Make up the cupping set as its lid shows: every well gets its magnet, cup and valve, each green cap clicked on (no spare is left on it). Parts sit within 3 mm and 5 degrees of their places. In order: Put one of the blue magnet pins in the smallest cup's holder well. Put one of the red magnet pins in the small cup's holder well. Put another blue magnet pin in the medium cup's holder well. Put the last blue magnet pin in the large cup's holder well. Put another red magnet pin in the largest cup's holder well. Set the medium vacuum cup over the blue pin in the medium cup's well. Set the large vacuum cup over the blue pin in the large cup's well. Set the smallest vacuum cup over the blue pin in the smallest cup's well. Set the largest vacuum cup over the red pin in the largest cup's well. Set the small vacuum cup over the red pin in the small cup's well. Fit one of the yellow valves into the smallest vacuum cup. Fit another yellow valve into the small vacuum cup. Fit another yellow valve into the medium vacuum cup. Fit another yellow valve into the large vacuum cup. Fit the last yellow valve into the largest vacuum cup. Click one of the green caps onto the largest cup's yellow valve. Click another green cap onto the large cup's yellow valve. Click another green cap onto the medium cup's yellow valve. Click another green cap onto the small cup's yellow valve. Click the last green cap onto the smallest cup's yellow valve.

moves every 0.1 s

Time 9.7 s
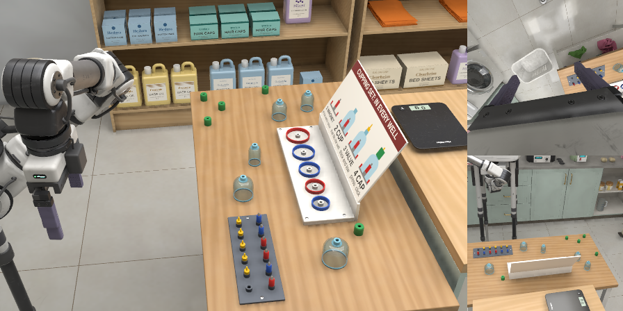C538 R433653413500600500503500600110e435638492

hold
B503502502
B510506507
B520511514
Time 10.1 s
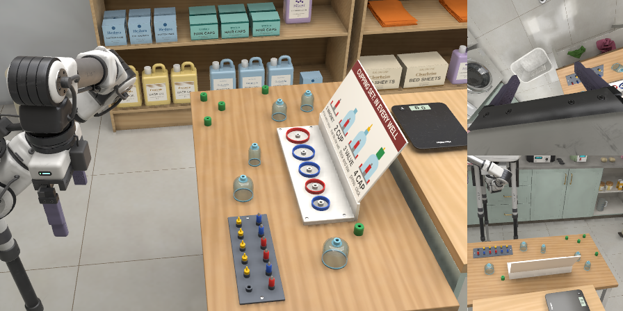C538 R435653416500600501502499600110e437638494

B530517522
B539523529
B547528534
B553532538
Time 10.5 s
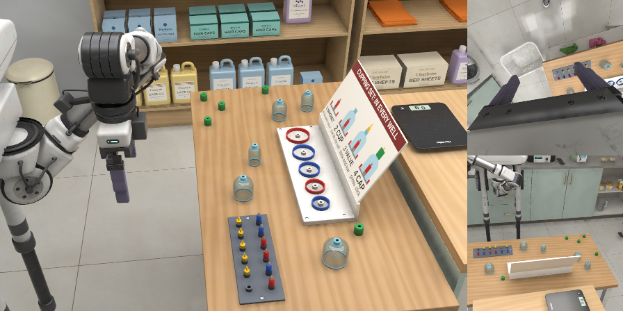C538 R457653437500600501493499600110e450638512

B557534541
B558536543
B558536543
B557535542
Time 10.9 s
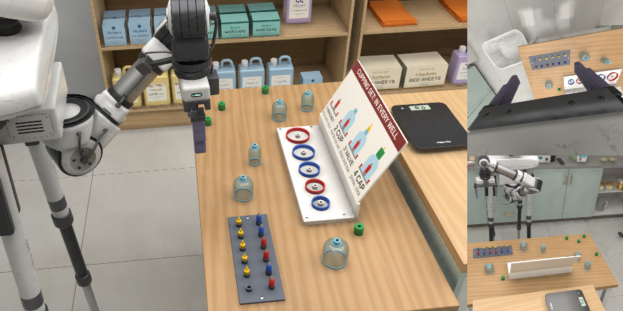C538 R482653466500600500482500598110e468638544

B554533540
B549530536
B542525531
B534520525
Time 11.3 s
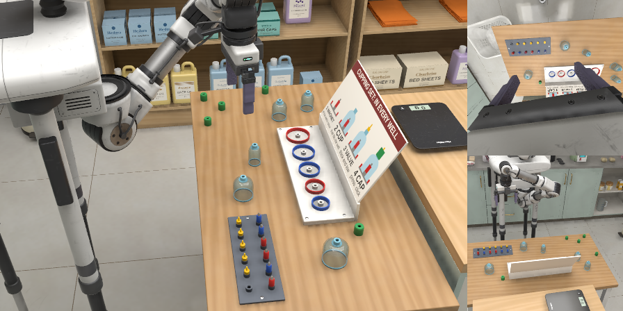C538 R504653500500600500471500596110e481638573

B525515519
B516509512
hold
hold
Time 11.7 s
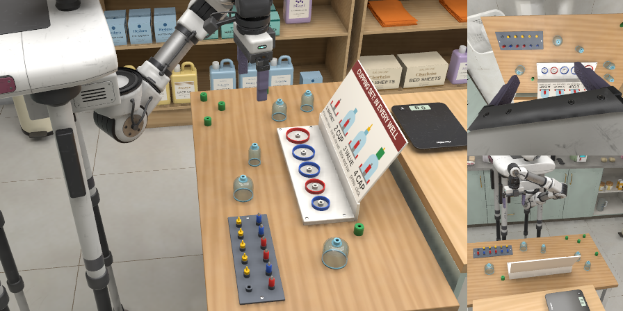C538 R509654509500600500468500595110e484638584

hold
hold
hold
hold
hold
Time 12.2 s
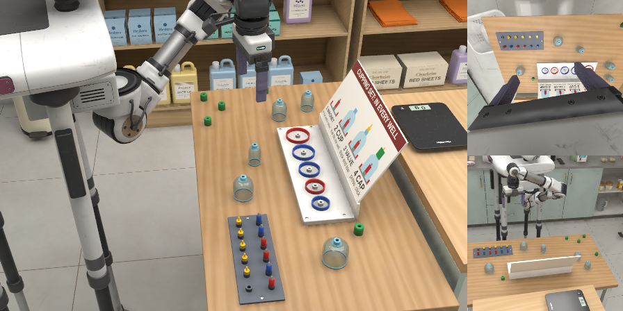C538 R509653509500600500468500595110e484638583

R501508498
R503518495500500500491
R505533491500501500500
R506545489500502500470
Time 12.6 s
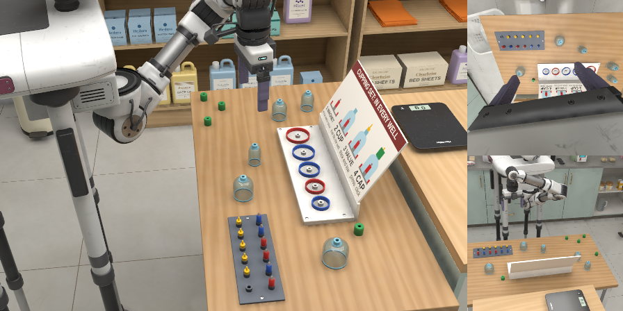C538 R510658507500600501468500595110e486640584

R506553489500504500500
R505555489500505500460
R504556490499506500472e512523505
R504557491499507500466
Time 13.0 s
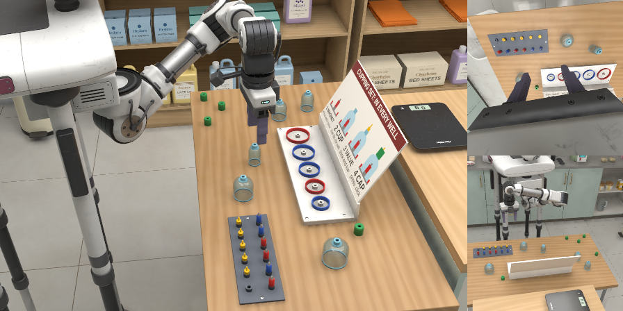C538 R512680503500600501474499597062e492650586

R504557494499508500500
R503556494500507500484
R503556495500506500500
R502556496500506500500
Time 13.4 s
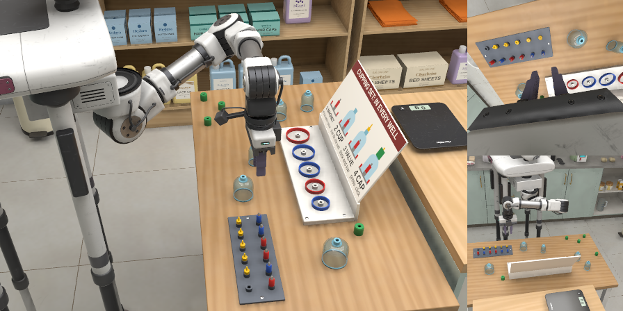C538 R513707500500600500485500599026e497661587

R502555498500505500500
R501550499
R500539499499501499500
R500526500
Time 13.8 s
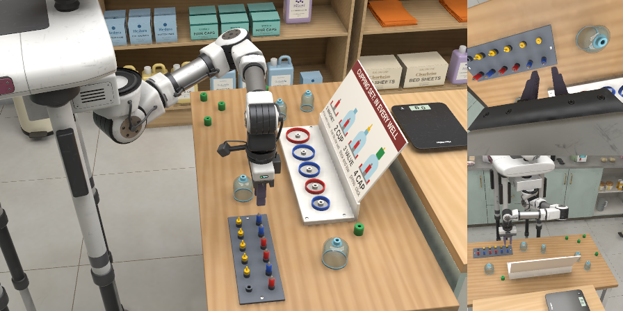C538 R513728499500600500490500600026e500671588

R501513500500500500500
hold
R500500500
hold
R500500500
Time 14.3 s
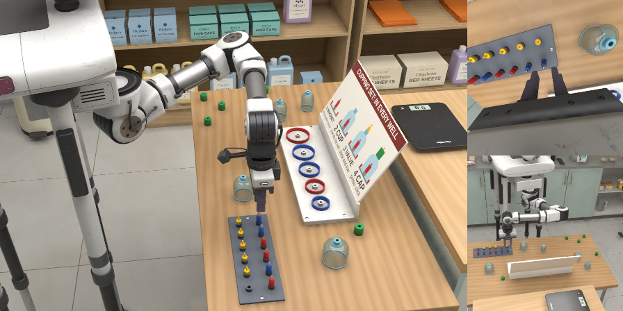C538 R513731499500600500490500600026e501673588

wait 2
R500506499
R499513499
R498520499
R499523499
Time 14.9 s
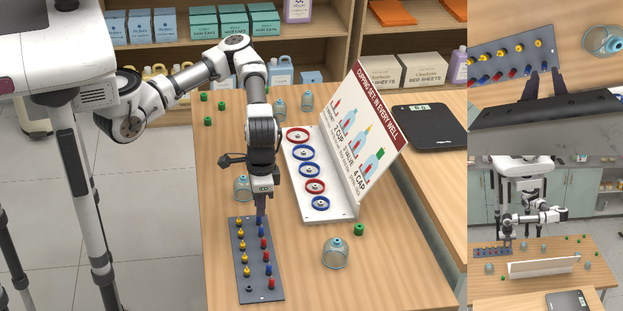C538 R513736498500600500490500600026e501675588

R499520499
R500513499
R500506500
hold
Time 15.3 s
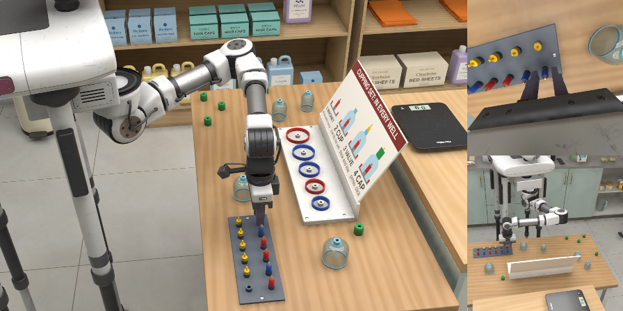C538 R513742498500600500490500600026e502678587

hold
R500500500500500500474
hold
hold
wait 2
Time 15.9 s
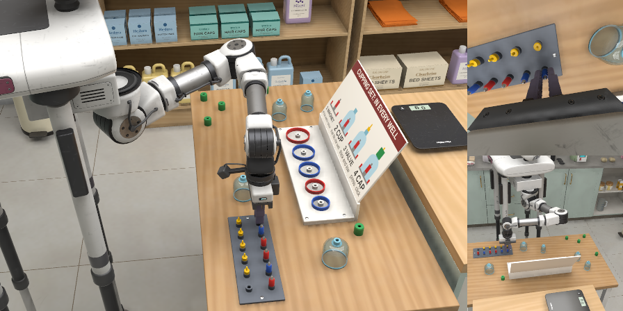C538 R513742498500600500490500600013e502678588

hold
R500498500
R500491500
R502483501
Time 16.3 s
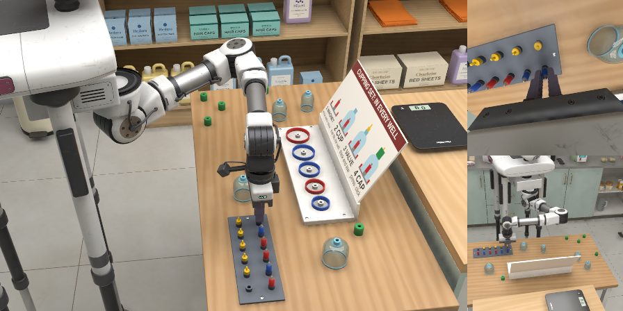C538 R513740498500600500490500600012e502677588

R511474504
R523470508
R537473514
R547480518
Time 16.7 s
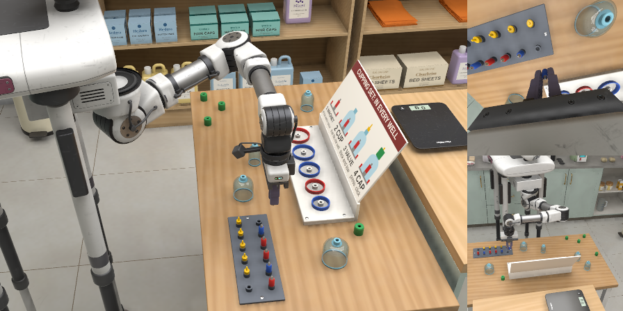C538 R522730501500600500490500600012e500673589

R553487520
R554494520500500499500
R552502519
R547509517
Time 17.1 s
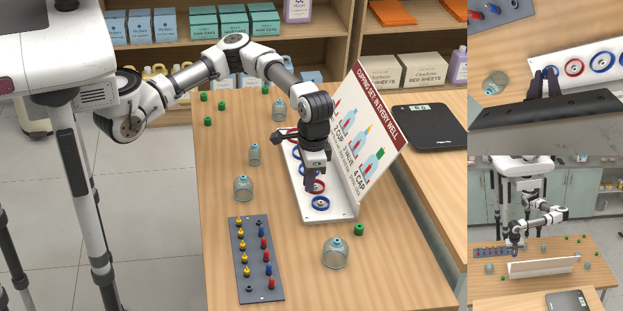C538 R546727510499600500490500600012e501674589

R533515512
R518517506
R507512502
hold
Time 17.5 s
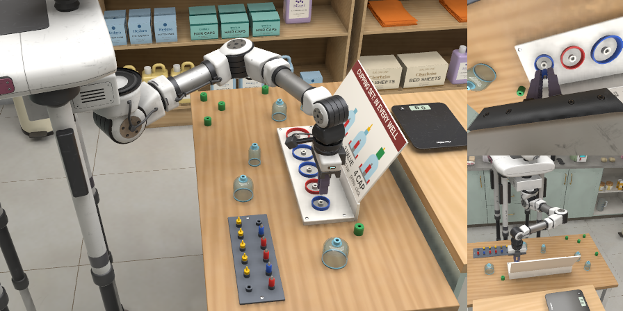C538 R553732513500600500490500600012e502677587

hold
R499501500
hold
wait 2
R500506499
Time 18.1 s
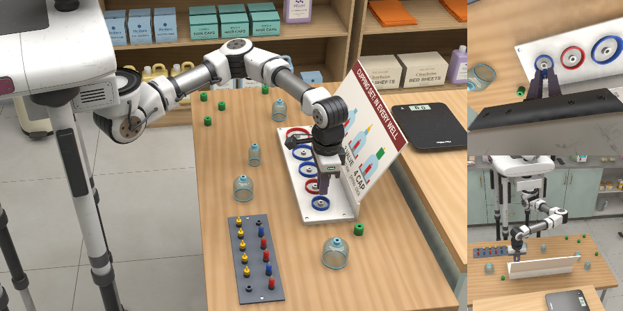C538 R553733513500600500490500600012e502677587

R500511498
R500514498
R500513499
R500511500
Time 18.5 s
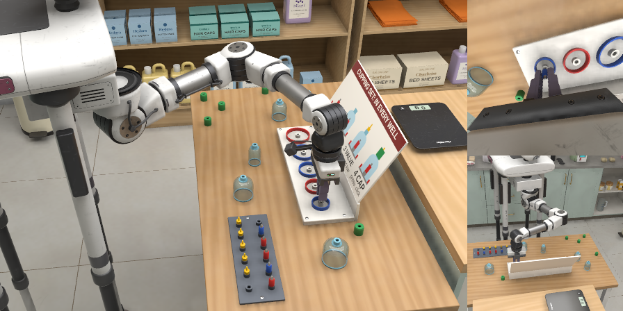C538 R553738512500600500490500600012e503680587

R500509500
hold
R500502500
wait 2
R500501500500500500510
hold
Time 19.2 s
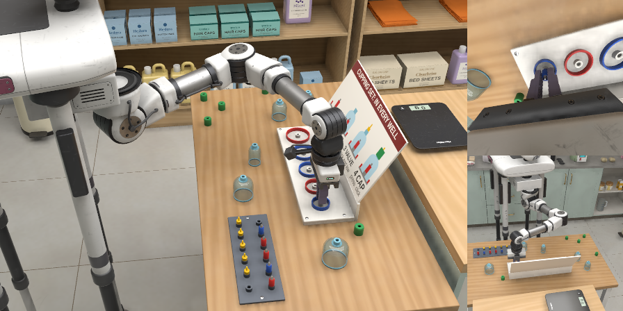C538 R553740512500600500490500600012e503681587

hold
hold
hold
hold
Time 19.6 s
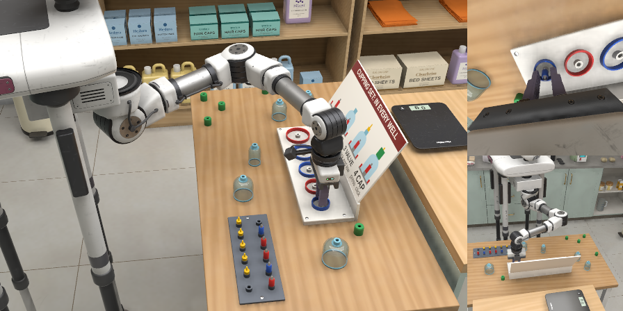C538 R553740512500600500490500600022e503681587

R500496500
R500489500
R498478499500500500504
R495466495
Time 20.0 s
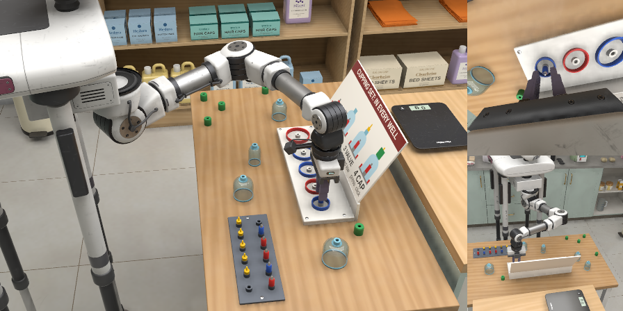C538 R552734512500600500490500600022e503679587

R488459488
R478461481
R470470474
R465481469
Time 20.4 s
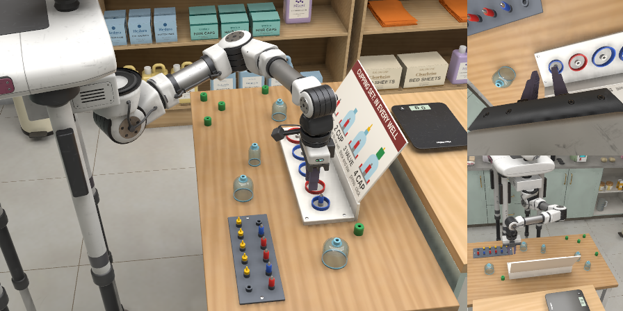C538 R543719503500600500490500600026e502670584

R463492466
R462500465
R462507465
R462513466
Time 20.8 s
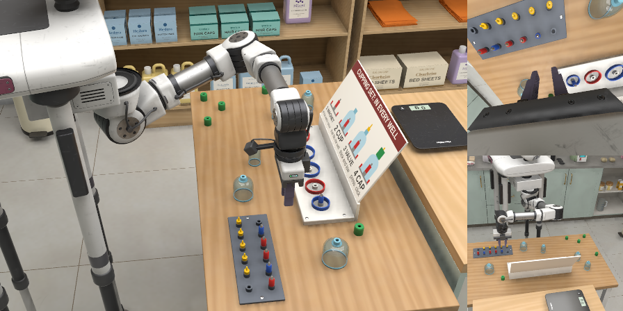C538 R527720489500600500490500600026e505667577

R465519469
R470524473
R478525480
R487521488
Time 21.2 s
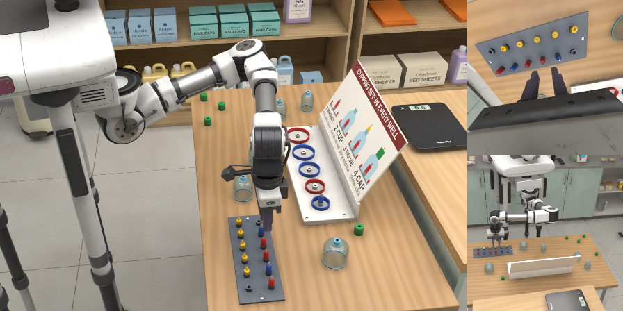C538 R516730479500600500490500600026e509669569

R495515495
R499507499
hold
R500500500
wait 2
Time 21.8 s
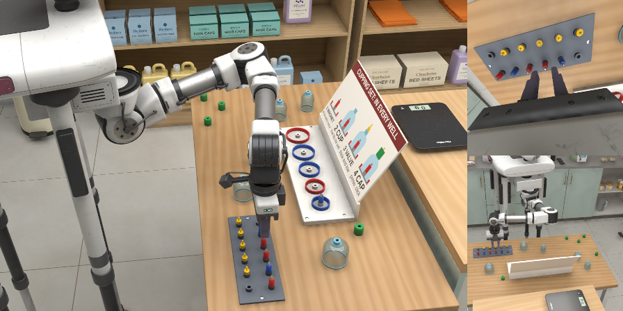C538 R515732478500600500490500600026e510671568

R500505500
R500512500
R500519500
R501521500
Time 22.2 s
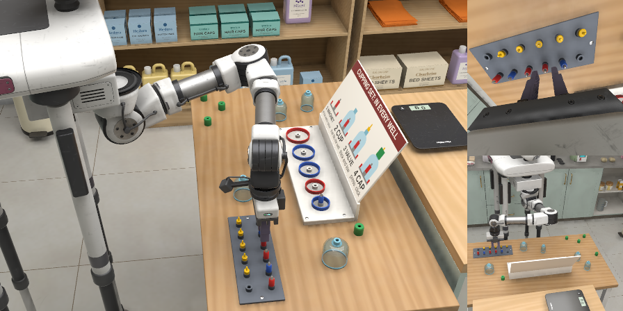C538 R515737478500600500490500600026e511673568

R500518500
R500512500
hold
hold
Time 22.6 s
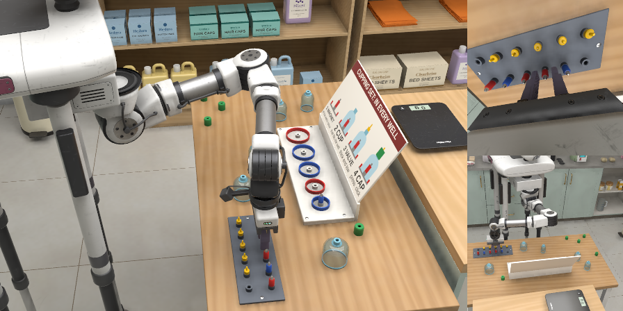C538 R515742478500600500490500600026e511676568

hold
R501500500500500500474
hold
hold
hold
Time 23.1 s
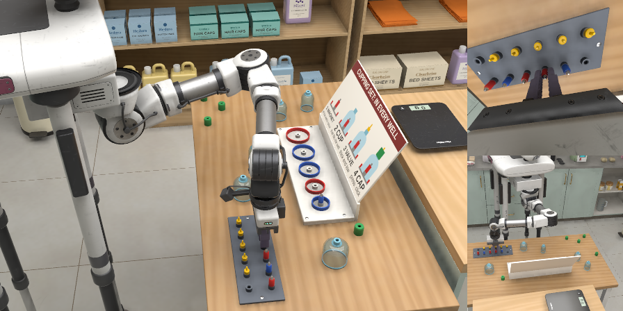C538 R515742478500600500491500600012e511676568

hold
hold
R500496500
R499489500
R503480505
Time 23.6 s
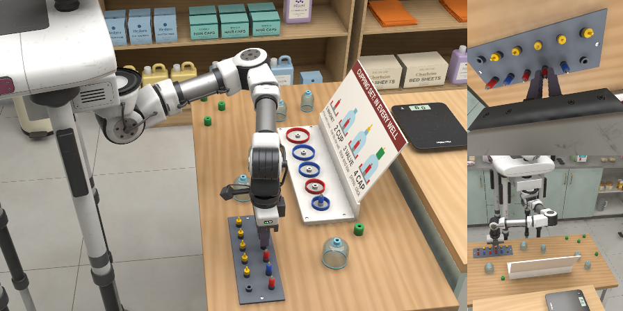C538 R515741478500600500491500600012e511675568

R509473513
R517472524
R524477534
R529483542
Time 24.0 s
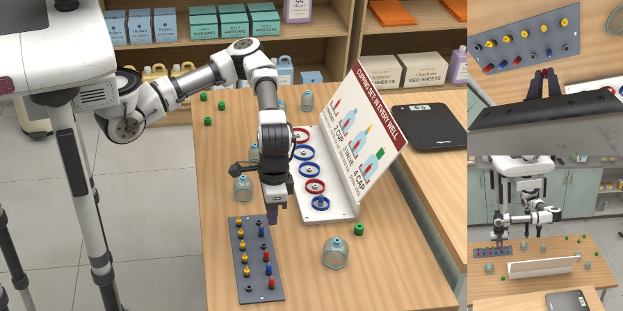C538 R522730487500600500490500600012e507671576

R532488545
R532492545
R532496545
R532499546
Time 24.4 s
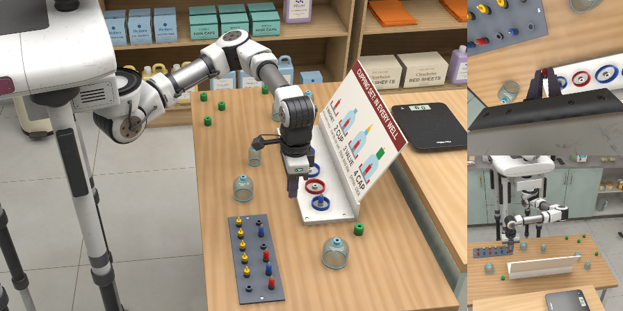C538 R535726506500600500490500600012e500672589

R533502546
R532507543
R529514540
R522518531
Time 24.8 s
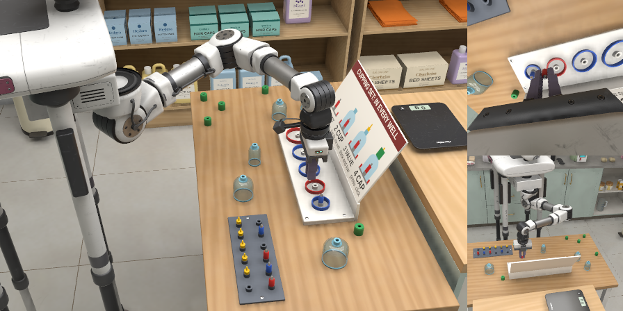C538 R548729524500600500490500600012e495675597

R513519518
R506514508
R501508502
R500502500
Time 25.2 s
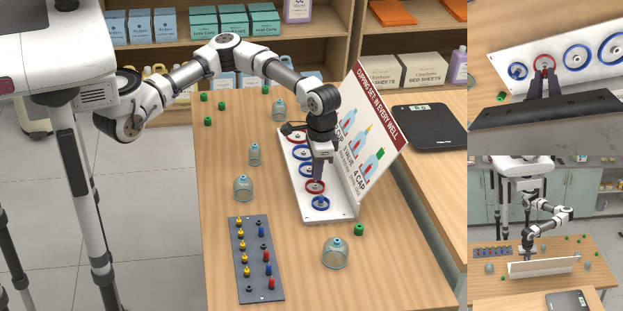C538 R551735529500600500490500600012e494678599

hold
hold
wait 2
R500503500
R500507499
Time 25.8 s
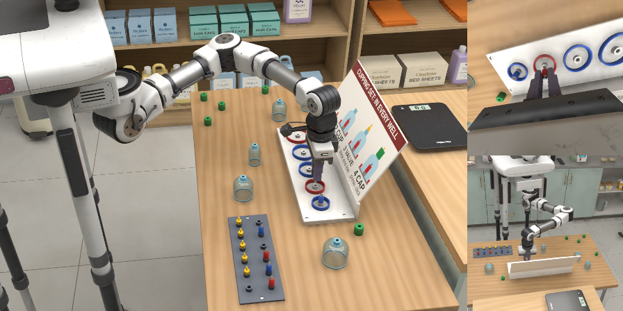C538 R551735529500600500490500600012e494679599

R500510499
R500509499
R500508500
R500506500
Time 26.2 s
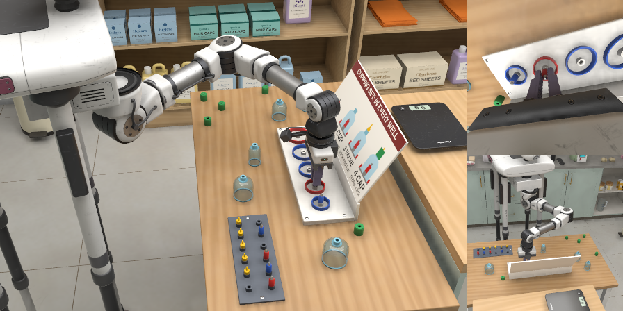C538 R551739529500600500491500600012e494680599

R500504500
hold
hold
hold
R500500500500500500510
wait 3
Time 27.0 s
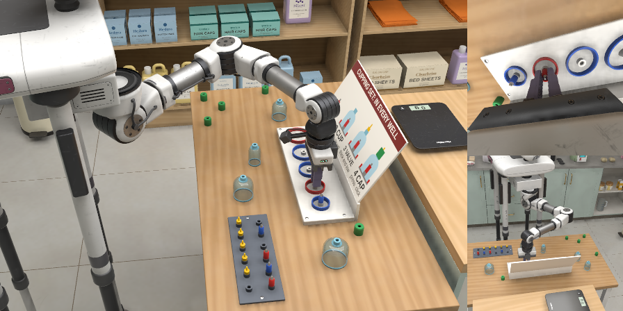C538 R551740529500600500490500600012e494681599

hold
hold
R500496500
R500489500
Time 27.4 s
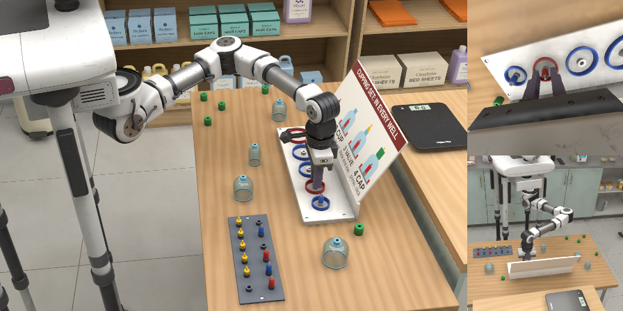C538 R551740529500600500490500600022e494681599

R498477498500500500504
R494463493
R486458485
R477462476
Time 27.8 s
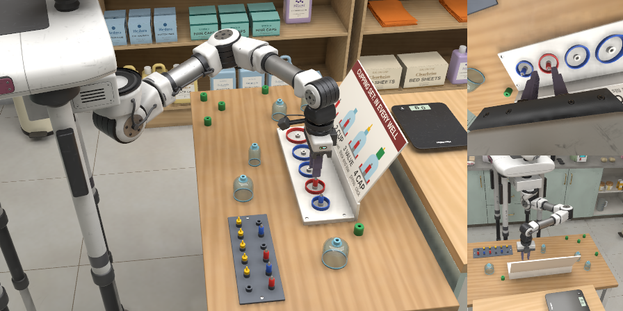C538 R549726526500600500490500600026e494674597

R470473468
R466483463
R464493460
R463501460
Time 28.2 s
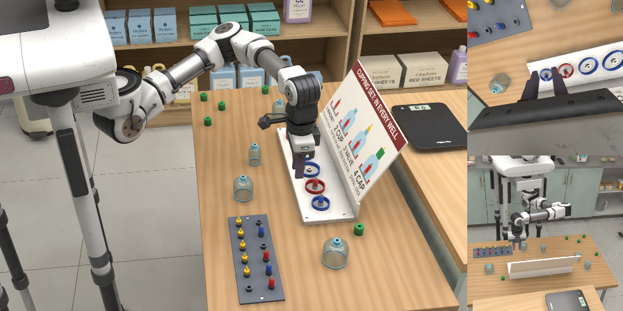C538 R535718511500600500490500600026e496668592

R463508460
R464514461
R467520464
R471525468
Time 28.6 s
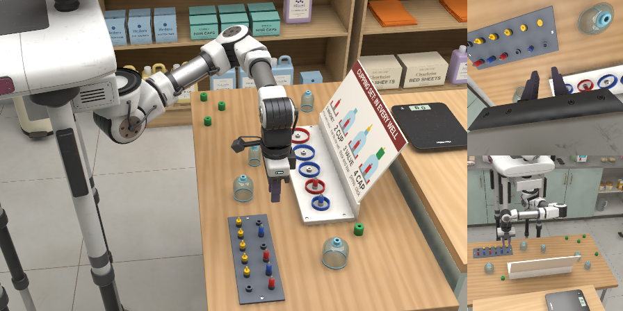C538 R522722497500600500490500600026e502667583

R479525476
R488522486
R495515494
R498508498
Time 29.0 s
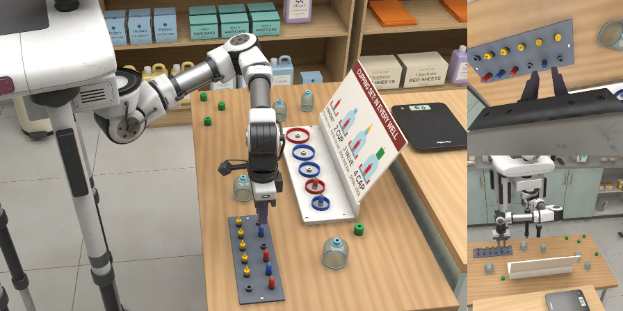C538 R514732488500600500490500600026e506670578

hold
hold
hold
hold
R500505501
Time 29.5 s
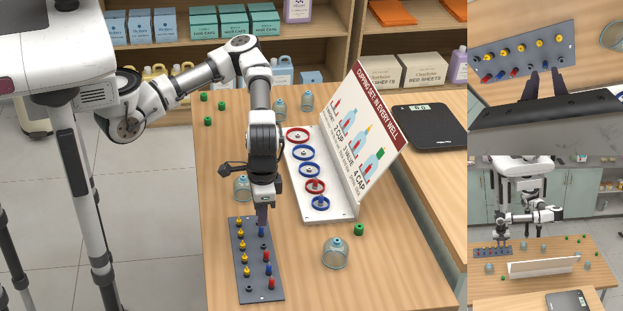C538 R514733488500600500490500600026e506670578

R500512501
R500518500
R501520499
R500517500
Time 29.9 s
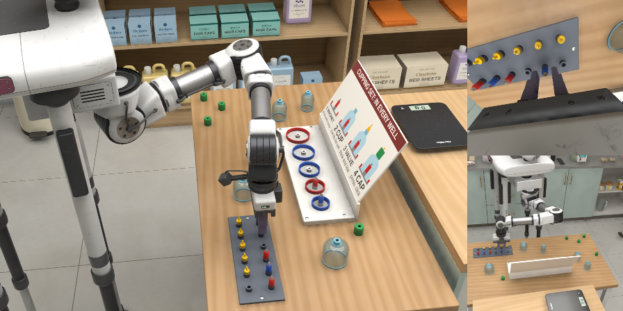C538 R514740488500600500490500600026e507673578

R500511500
R500505500
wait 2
R500500500500500500474
hold
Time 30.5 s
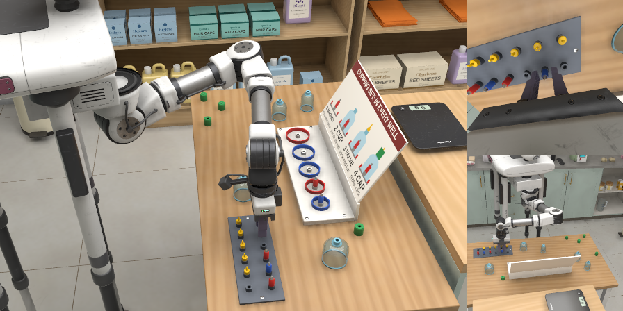C538 R514742488500600500491500600026e507675578

hold
hold
hold
hold
R500496500
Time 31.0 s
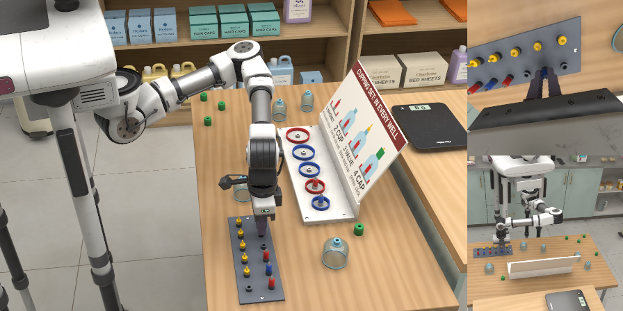C538 R514742488500600500491500600012e507675578

R500489500
R502481504
R506474511
R513472522
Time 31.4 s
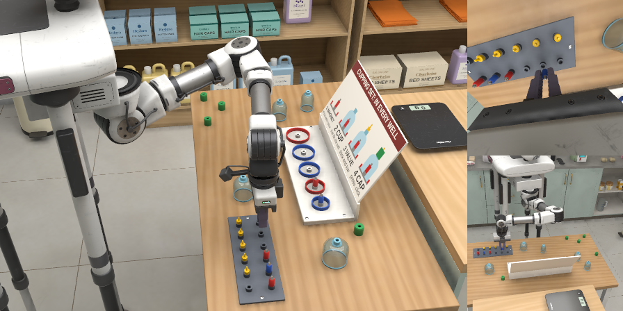C538 R515735490500600500491500600012e505671580

R520476533
R525482541
R526487544
R526490544
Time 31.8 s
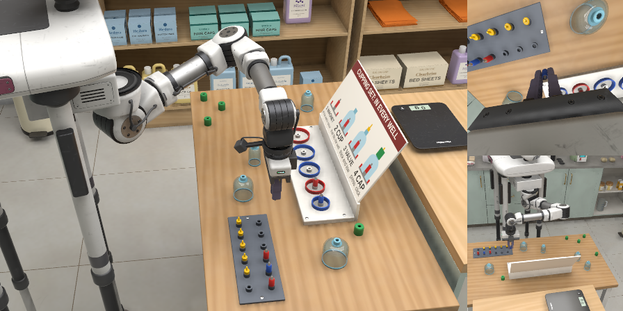C538 R525727506500600500490500600012e497670592

R527493545
R528496545
R528498546
R527501545
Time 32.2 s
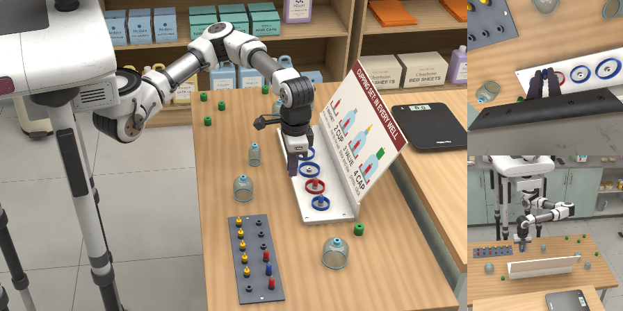C538 R536725524500600500491500600012e489672602

R527504545
R526509543
R524514539
R518517529
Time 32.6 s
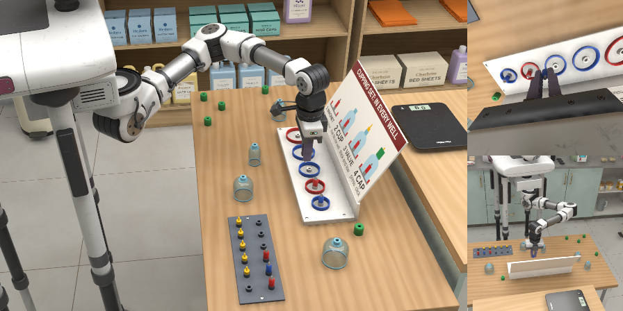C538 R545727540499600500490500600012e485676607

R510518517
R504514508
R501507502
hold
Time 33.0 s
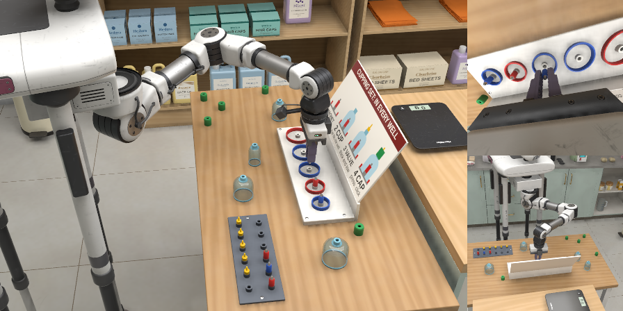C538 R549734547500600500490500600012e484679609

hold
hold
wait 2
R500505500
R500509500
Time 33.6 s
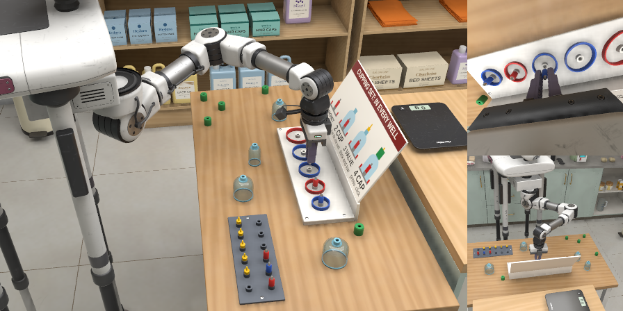C538 R549735547500600500490500600012e484679608

R500512499
R500511499
R500509500
R501507500
